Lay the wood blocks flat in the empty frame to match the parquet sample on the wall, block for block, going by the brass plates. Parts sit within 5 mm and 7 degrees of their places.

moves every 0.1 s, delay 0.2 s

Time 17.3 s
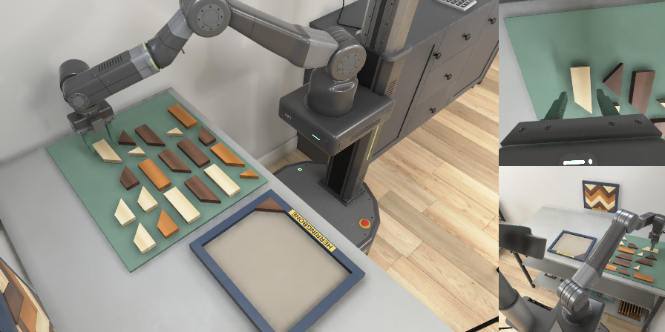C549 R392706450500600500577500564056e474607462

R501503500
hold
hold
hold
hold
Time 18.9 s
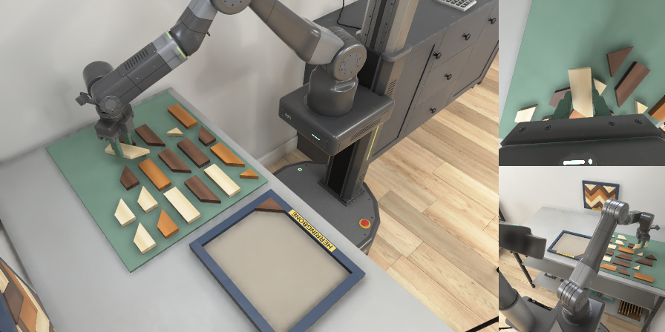C549 R411699440499600500530500595038e487590458

R558499472500451500500
R558499472500451500500
R558499471500450500500
R558499471500450499500
R558499472500451499500
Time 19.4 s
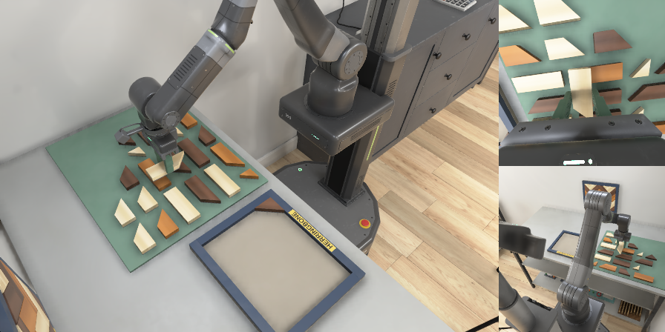C549 R445699422500600500433500575038e505577450

R557499472500451500500
R557499472500450500500
R558499472500450499500
R558499472500451499500
R557500472499451499500
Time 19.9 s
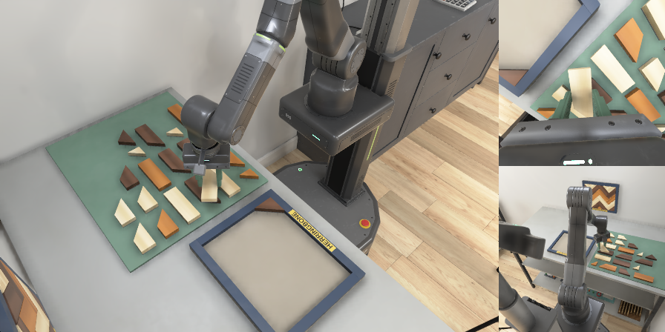C549 R476699406499600501401500490038e523570443

R554500473499451499500
R549501476500451499500
R538503482500453500500
R525506489499457500500
R511509495499467499500
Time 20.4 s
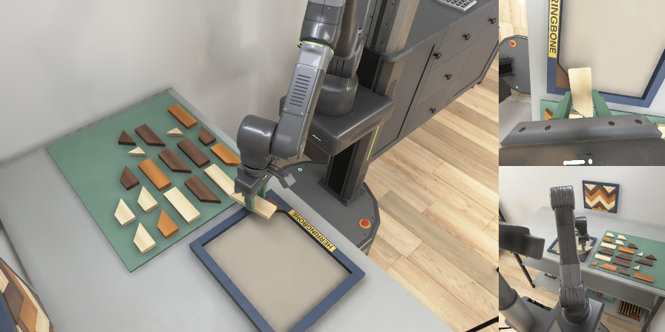C549 R505700391500600501449501414038e540568436

R503511499500479499500
R500509501500490500500
R500506502
R500503502
hold
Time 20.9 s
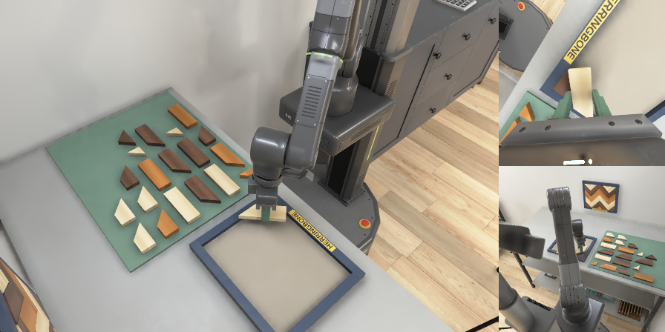C549 R510705389500600500490500400038e543570432

hold
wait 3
R499499502
hold
hold
hold
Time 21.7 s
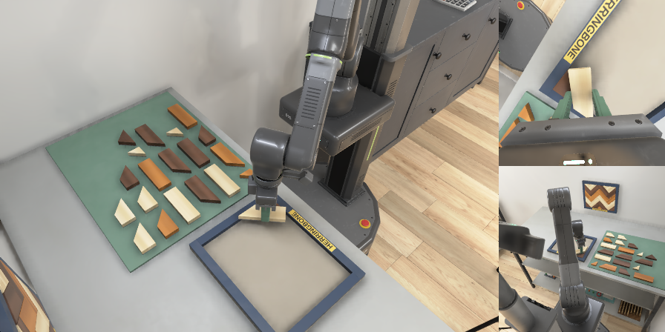C549 R509705389500600500490500401038e542571431

R499500501500499500500
R499502502
R499504502
R500505502
R500506503
R501505504
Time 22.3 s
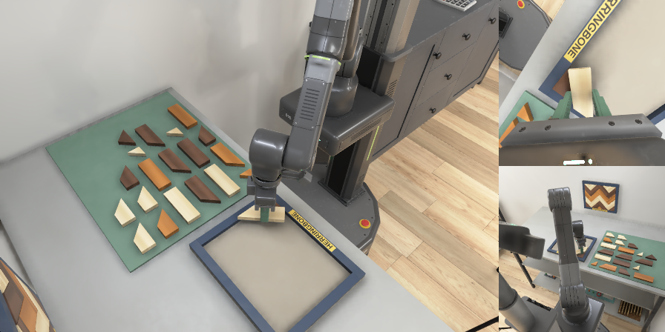C549 R509707390500600500491500400038e542572431

R500503504
R500502503500500500510
R500501503500500500506
hold
hold
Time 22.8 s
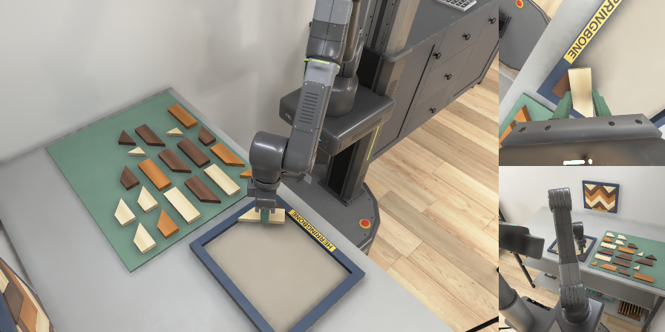C549 R509709390500600500491500400038e541573429

hold
hold
hold
hold
R500494501
R499487502500500500511
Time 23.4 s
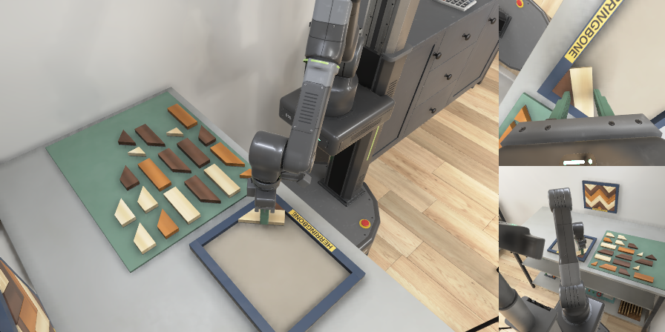C549 R509709390500600500491500400044e541573429

R496483509500503500500
R491483519500506500500
R484485534500511500500
R478489546500515500500
R474494554500517500500
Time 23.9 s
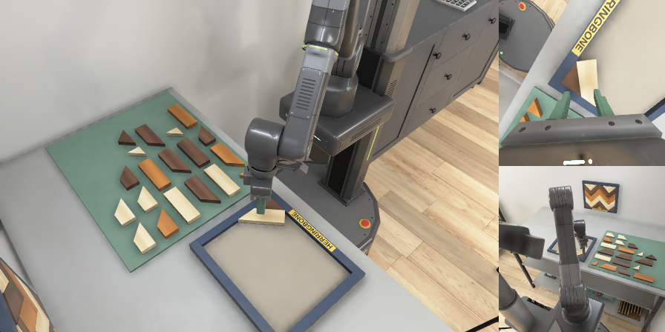C549 R506702396500600500484500401044e541569435

R472497557500519500500
R471499558500519500500
R472500557501519501500
R473500554501519501500
R476501550500519500500
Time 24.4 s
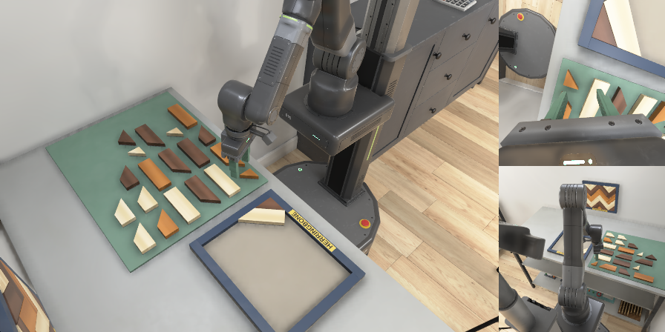C549 R492700425501600499452500412055e533563450

R482503538500518500500
R488505525501516501500
R494507512501512501500
R498508504501508500500
R500505500500504500500
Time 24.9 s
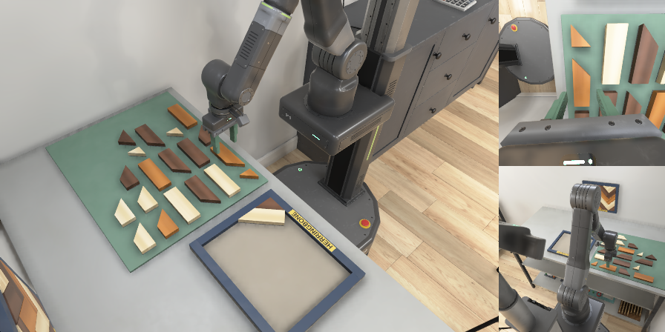C549 R482702445500600500428500431055e524562460

R501502500
hold
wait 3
R501499500
R501499499
hold
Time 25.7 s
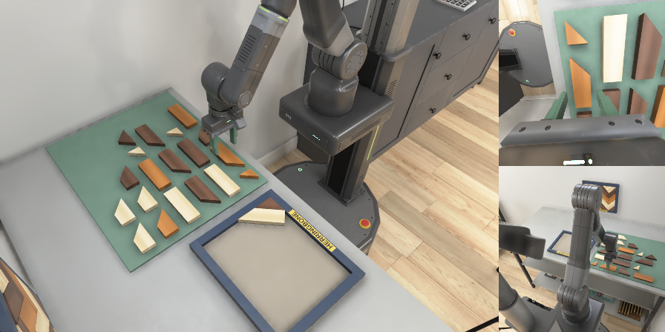C549 R481704446500600500423500436055e522563459

hold
hold
R501510501500501500500
R501519500
R500518500
R500510500500500500474
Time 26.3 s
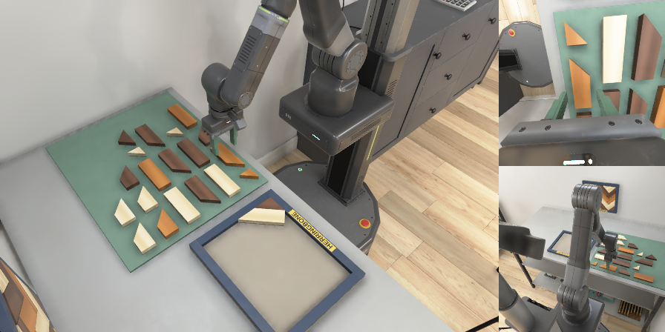C549 R482704446500600500423500436055e521564458

R501504501
hold
hold
hold
hold
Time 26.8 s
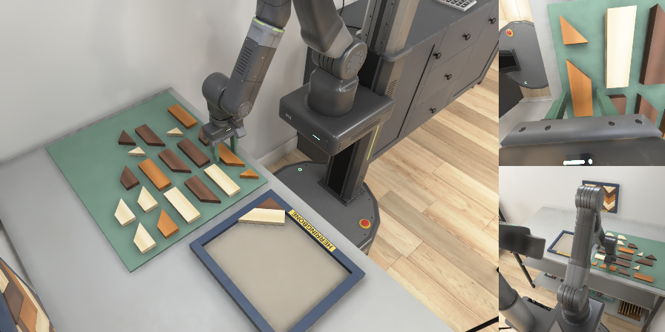C549 R482711446501600500422500437055e517567454

R500498500
R500490500
R501481499500501501500
R504477493500507500500
R506479483500515500500
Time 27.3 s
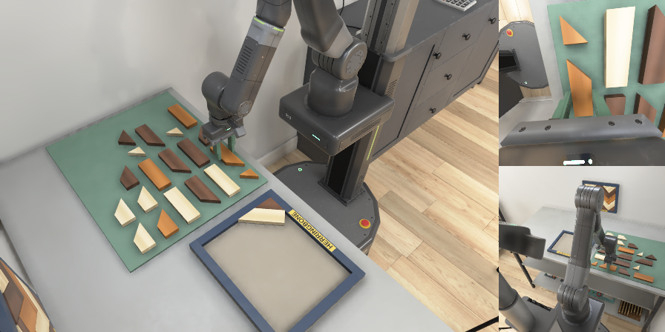C549 R481710446500600500422500437038e518567455

R508483469500527500500
R512488458500538500500
R514493450500544500500
R515497447500547500500
R515500446499548500500
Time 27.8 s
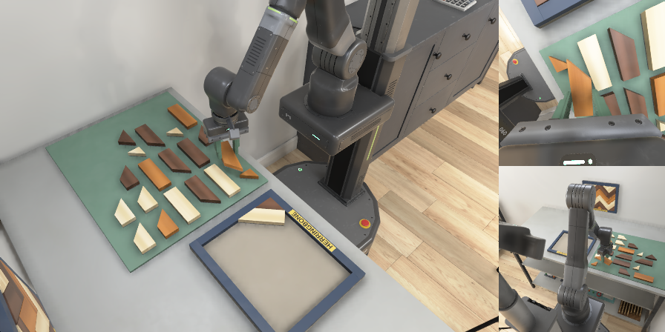C549 R485700433500600500404500471038e528562455

R515500445499549500500
R515500446499549500500
R515499447499549500500
R514500449499549500500
R513501454499548500500
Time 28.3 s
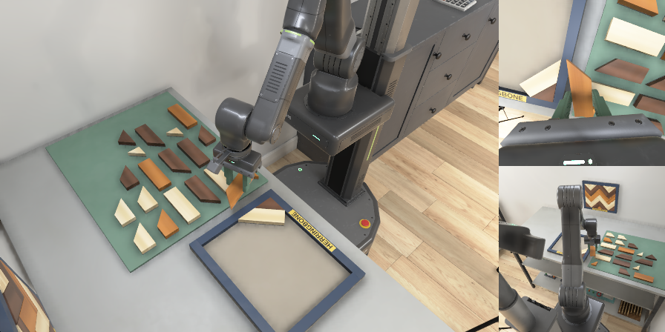C549 R492699403500600501418499557038e534567441

R510503465499546500500
R507506478499542500500
R503509490499532500500
R501510498499521500500
R500509501500511500500
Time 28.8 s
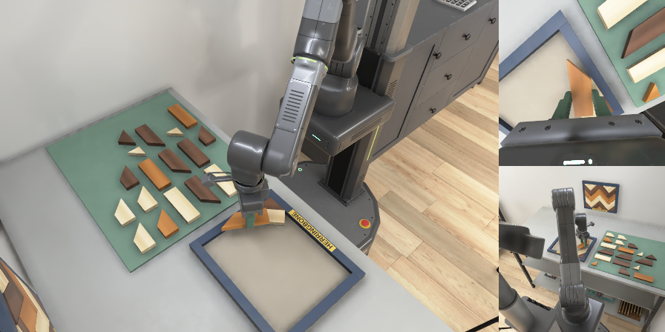C549 R498701381500600501490499600038e537574430

R500507502
hold
hold
R500499501
hold
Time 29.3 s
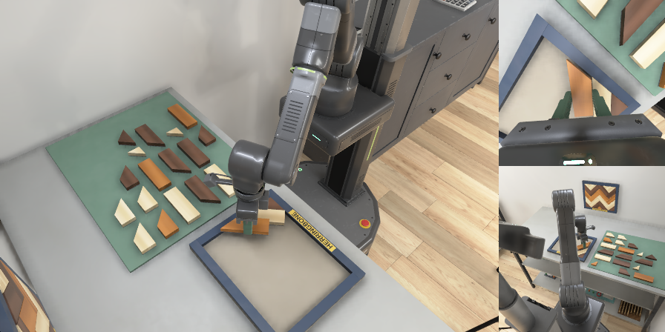C549 R498706380500600501510499599038e536576427

hold
hold
R500499502
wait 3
R500502501
R500506502
R499507503
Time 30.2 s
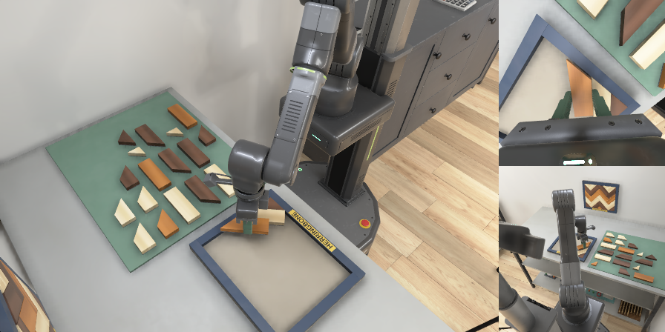C549 R498706380500600501510500599038e536576427

R499506504
R500503503
R500501502500500500510
R500500502500500500506
hold
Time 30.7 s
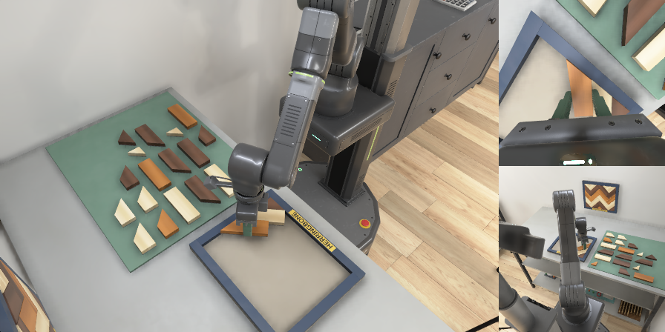C549 R498709381500600500510500600038e535578426

hold
hold
hold
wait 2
R500493501
R499487502500499500511
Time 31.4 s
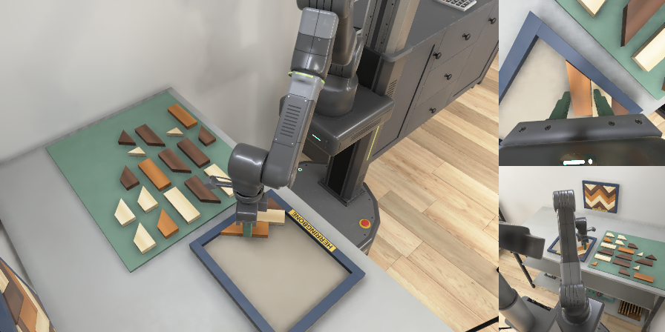C549 R498709381500600500510500599044e535578425

R496484505500493500500
R491484510500485500500
R484486516499473500500
R479489522500463500500
R475494525500456500500
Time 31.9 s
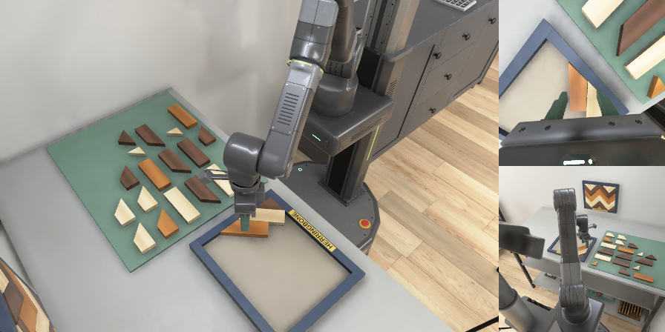C549 R496703383500600500499500600055e536574429

R473497527500453500500
R472499527500452500500
R472499527500451500500
R473500527500451500500
R473500527500451501500
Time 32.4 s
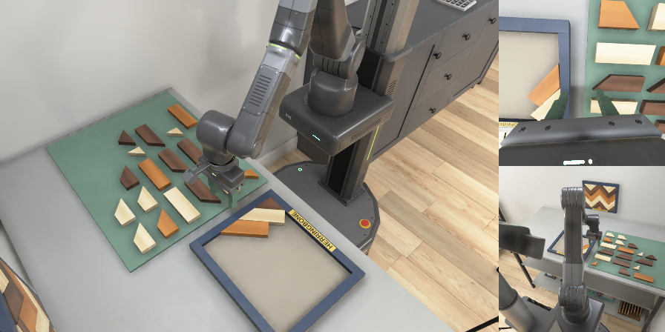C549 R481700397500600499421501561055e528572437

R474500526501451501500
R477500524501452501500
R483503518500454500500
R489505512500458500500
R494507506500468500500
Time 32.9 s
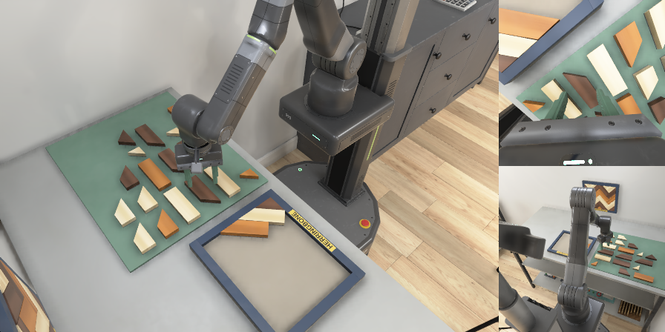C549 R467701411500600500403500475055e520572443

R498507502500479501500
R500505500500489501500
hold
hold
R501499501
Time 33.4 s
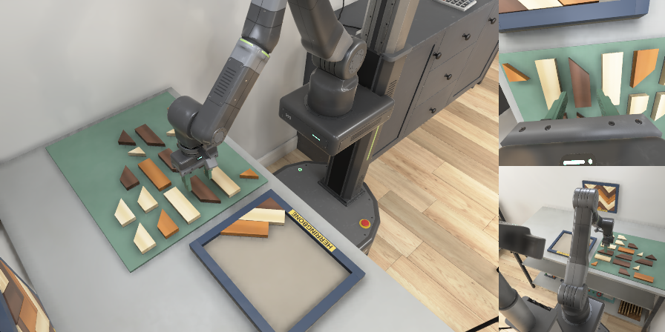C549 R465704413500600500422500437055e516574443

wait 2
R501509501
R501518501
R501518501
R501510501500500500474
R501504501
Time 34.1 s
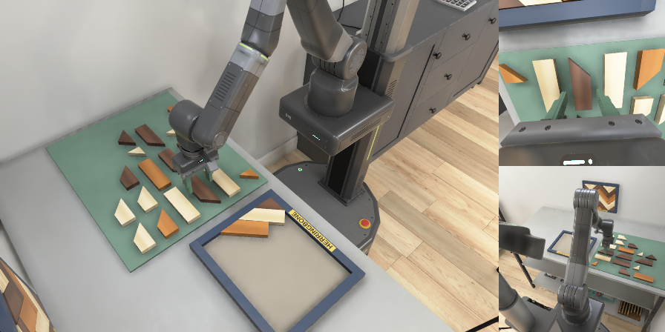C549 R465708413500600500422500437055e515576441

hold
hold
hold
hold
R500497500
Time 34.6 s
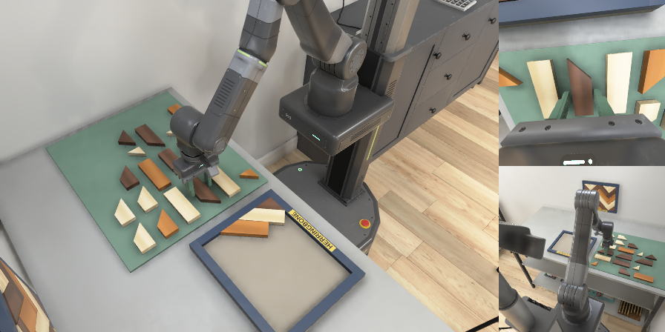C549 R465711413500600500422500437039e514578440

R500489500
R501481500500501500500
R504478496500507500500
R507479489500515500500
R511483480500527500500
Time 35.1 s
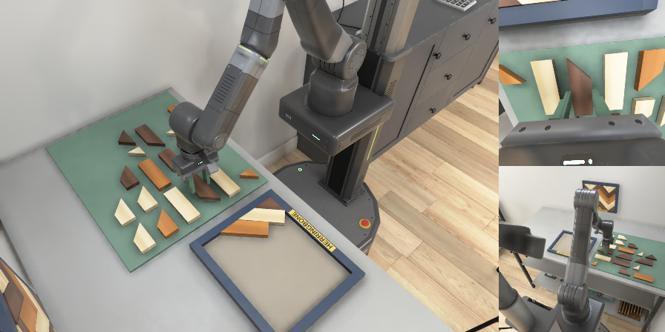C549 R465707413500600500422500437038e515576442

R515487473500537500500
R519493469500544500500
R520497467499547500500
R520499466499548500500
R520499466500549500500
